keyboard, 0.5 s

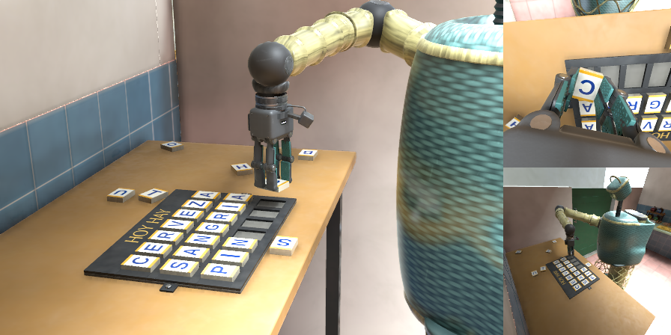R 32 442 1285, 1 100 1, -60 1 -80, 39. Base. Camera 508, -1 31 95, 100 3 0

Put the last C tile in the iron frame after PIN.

> a39 f9 s117 i1 q16 x6
